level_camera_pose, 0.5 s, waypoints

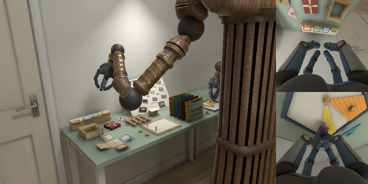R 636 571 1844, -3 94 33, -53 -29 80, 8, tips 0 -14 178, 14 0 178, 0 14 178, -14 0 178. L -256 346 1415, -46 85 27, 0 31 -95, 24, tips 0 22 179, 22 0 179, 0 -22 179, -21 0 179. Camera 646, -1 27 96, 100 5 0
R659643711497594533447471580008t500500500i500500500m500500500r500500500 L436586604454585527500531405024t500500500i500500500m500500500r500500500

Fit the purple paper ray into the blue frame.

R664644701499600510493490599000t500512493i481500488m500481488r519500488 L436587604454584528499531405024m500501500
